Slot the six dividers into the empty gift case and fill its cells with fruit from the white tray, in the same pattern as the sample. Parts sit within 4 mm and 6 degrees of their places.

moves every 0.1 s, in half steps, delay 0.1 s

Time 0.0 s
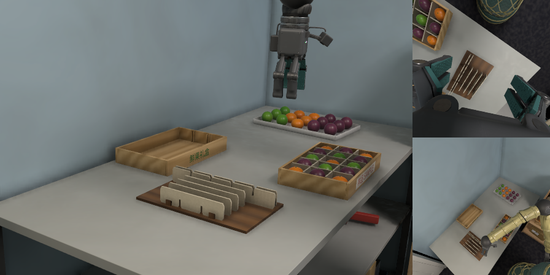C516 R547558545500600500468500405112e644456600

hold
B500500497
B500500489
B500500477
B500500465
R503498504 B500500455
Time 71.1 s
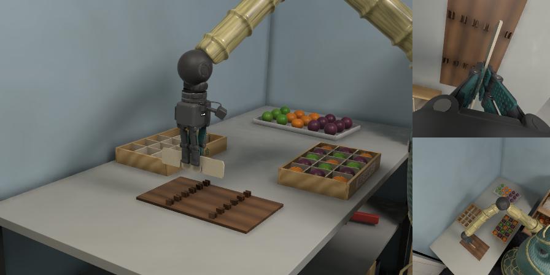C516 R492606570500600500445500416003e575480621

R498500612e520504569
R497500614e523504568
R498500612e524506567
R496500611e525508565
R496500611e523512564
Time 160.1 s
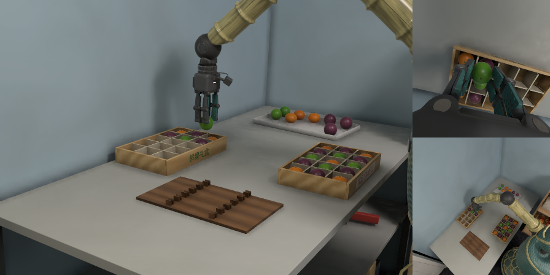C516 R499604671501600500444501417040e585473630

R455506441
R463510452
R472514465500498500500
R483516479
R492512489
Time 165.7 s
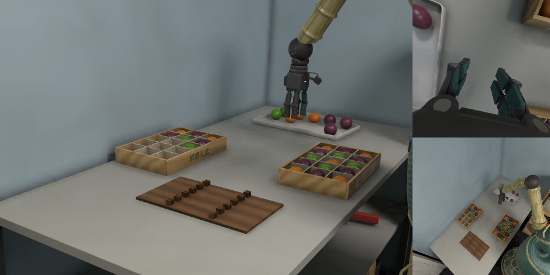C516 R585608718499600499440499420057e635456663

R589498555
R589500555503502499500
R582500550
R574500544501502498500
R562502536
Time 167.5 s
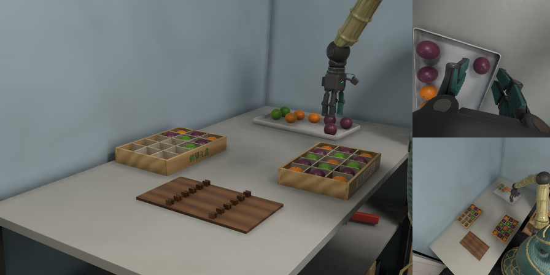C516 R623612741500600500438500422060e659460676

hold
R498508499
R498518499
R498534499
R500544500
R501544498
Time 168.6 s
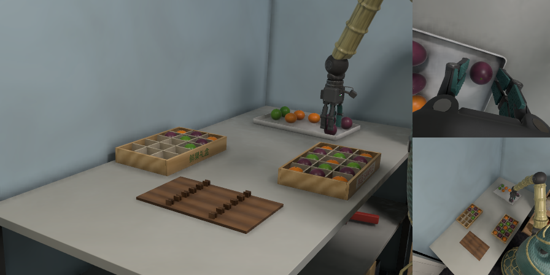C516 R623624741500600500438500422060e655467683

hold
hold
R501498498500500500481
hold
hold
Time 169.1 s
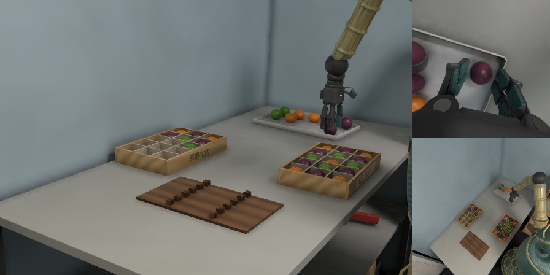C516 R623625741500600500438500422052e654467683

hold
R500500500500500500495
hold
hold
R499488497
R499474497
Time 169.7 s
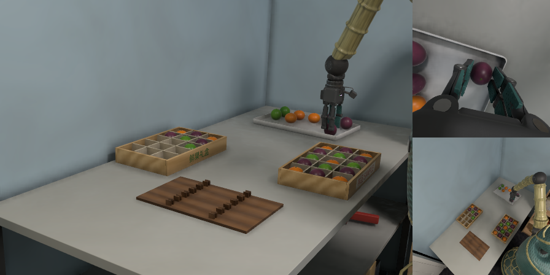C516 R623625741500600500438500422042e655467683

R498452499
R495432496
R475424482
R450428465
R427450450500498500500
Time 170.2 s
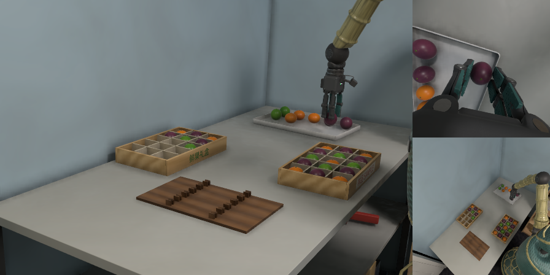C516 R621611740500600500438500422042e657459675

R413476441
R408494437
R406498437500498500500
R405500435
R405500435499498502500
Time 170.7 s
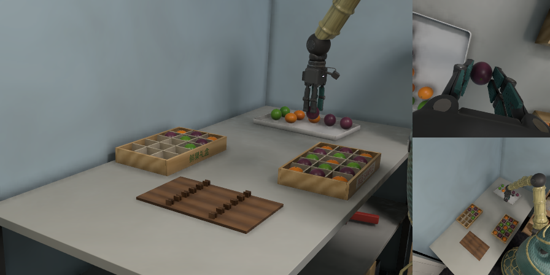C516 R598604725501600500439501421042e643454663

R407500436
R408498438499498502500
R406498437
R407498436499498502500
R408500437499498502500
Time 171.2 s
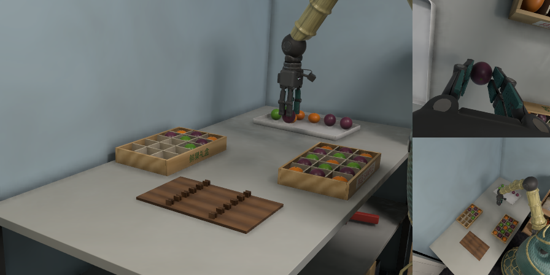C516 R573604707501600500440501420042e626454653

R408500438
R406500437499498502500
R406498437
R408498437500498500500
R408498437
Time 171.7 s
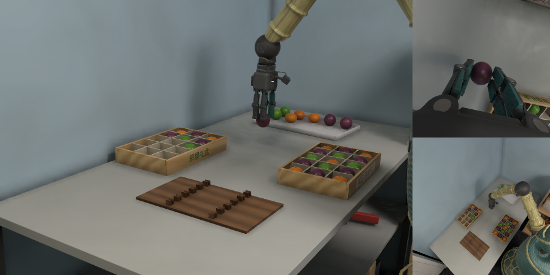C516 R550605692500600500441500419042e611457642

R406500437499498502500
R406500437
R408500438499498502500
R406500437
R407498436500498500500
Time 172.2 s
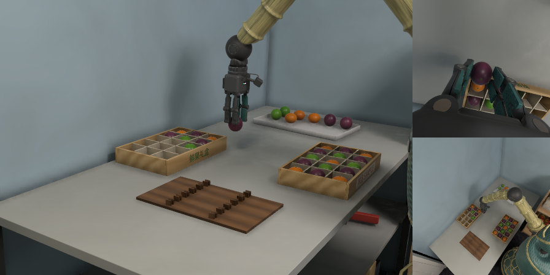C516 R523605673500600500443500418042e596463630

R408500437
R409500439499498502500
R409500439
R414500444499498502500
R421500447
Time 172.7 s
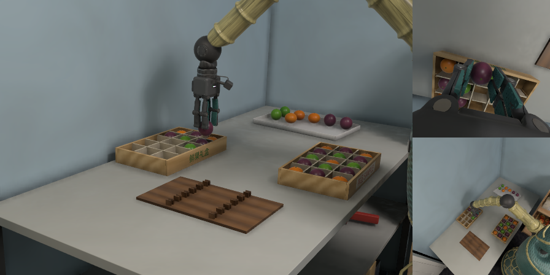C516 R498605657501600500444500417042e583472619

R433504455
R445508463501498503500
R459512470
R470514479
R484514488
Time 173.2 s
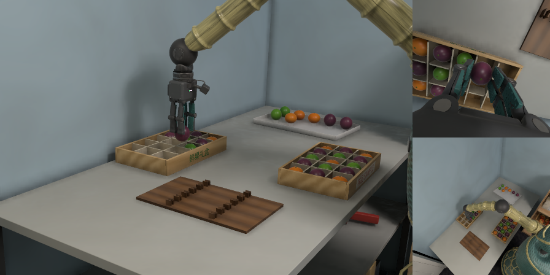C516 R482606646500600500445500416042e574480613

R493510497
R498506499
hold
hold
hold
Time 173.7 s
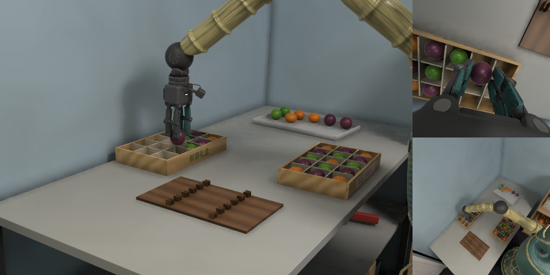C516 R478609643500600500445500416042e572483612

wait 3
R502500501
hold
R502498501
hold
hold
R500508500
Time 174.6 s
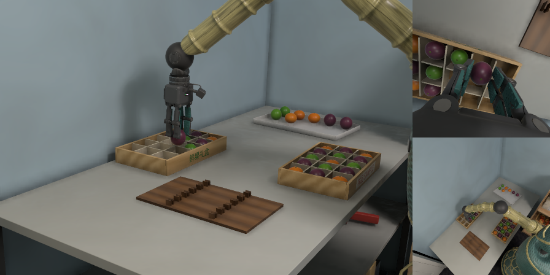C516 R479609644500600500445500416042e572482612

R501518498
R503530499
R503538499
R500538500
R500532500
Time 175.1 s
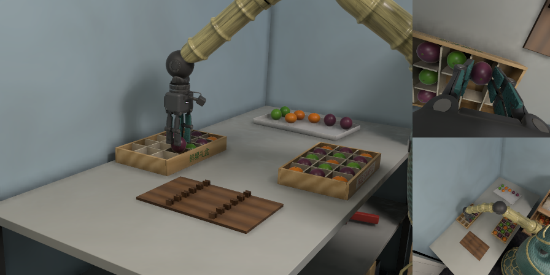C516 R479616644500600500445500416042e570485613

R500522500
R500510500
R500502500
R501500498500500500513
hold
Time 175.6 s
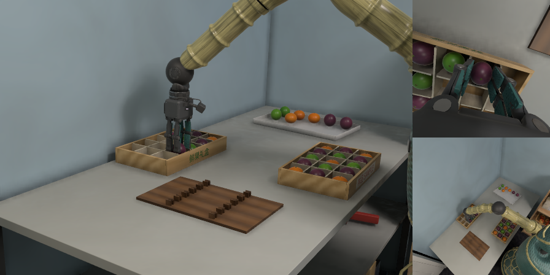C516 R479620644500600500445500416042e568488614

hold
hold
hold
hold
R500490500
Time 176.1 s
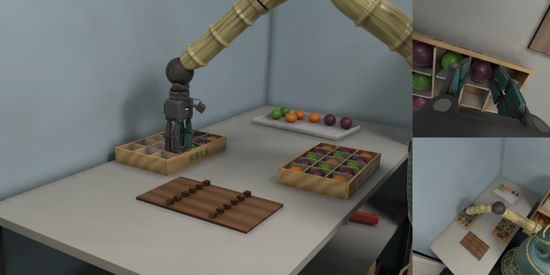C516 R479620643500600500445500416055e568488614

R500476500
R505458504
R511446514
R532454540
R553468565
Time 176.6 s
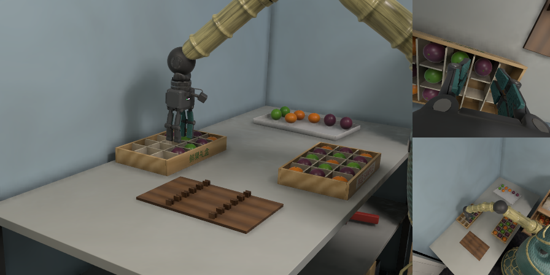C516 R480611646500600500445500416055e571483614

R567486578498498499500
R570494582
R571498584501498498500
R571498584
R571500584
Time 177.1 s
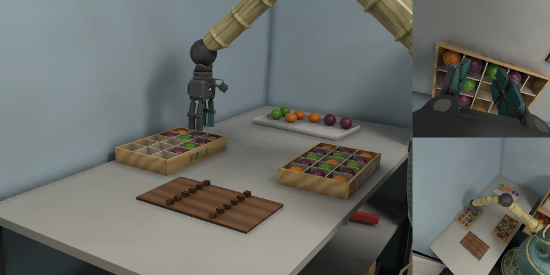C516 R498608667500600500447500415055e582475627

R571500584500498500503
R569500584
R571500583
R570498582
R569498584
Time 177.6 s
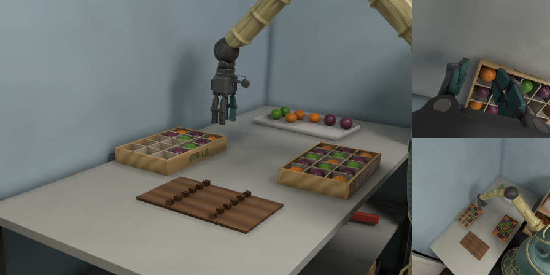C516 R517608690500600499447499415058e593471642

R571500584501498498500
R571500584
R569498584
R570498582
R571500583502498501500
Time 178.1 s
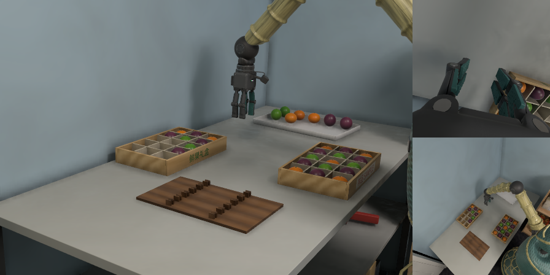C516 R536608713500600499448499414058e605470657

R570500582
R569498584501498498500
R569498584501498498503
R567500583501500498503
R570500582
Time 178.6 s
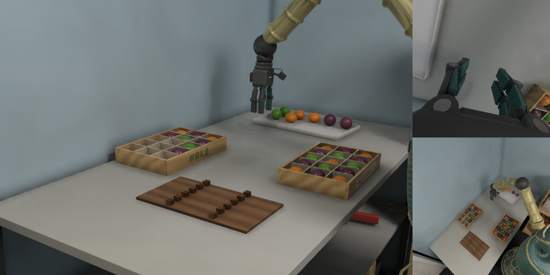C516 R553608733500600500450500414059e618471671

R564500575500498500500
R555498566
R549498556
R539498548
R531500537
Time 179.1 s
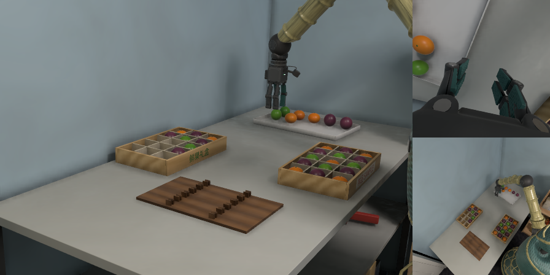C516 R570608754500600499451499413061e629475682

R525498527
R515498516
R507498508
R503498504
hold
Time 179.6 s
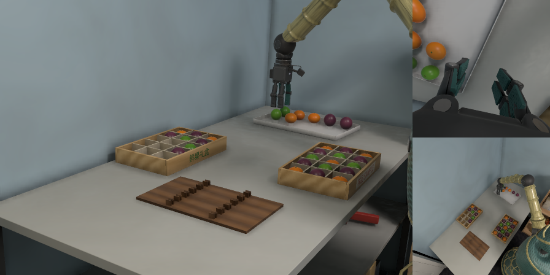C516 R575608760500600499450499413061e633476685

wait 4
R499498497
hold
R499498497
hold
hold
B500500495
